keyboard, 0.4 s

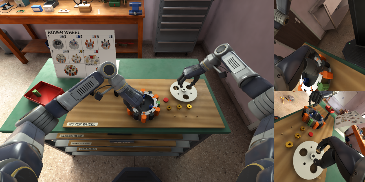R 285 554 474, -1 100 0, -100 -1 1, 38, tips 15 20 125, 24 73 125, 6 73 125, -10 40 66, -21 39 59. L -11 542 298, 10 99 -4, -85 10 51, 13, tips 16 -30 124, 15 -71 125, 7 -45 63, -10 -43 56, -22 -42 51. Base. Head 0 52. Camera 637, 0 79 61, 100 0 0

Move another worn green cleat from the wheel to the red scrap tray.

L> d30 r20 w15 q29 j1 z3 thumb -1 2 0 index 0 1 0 middle 0 0 6 ring 0 2 8 little 1 3 8
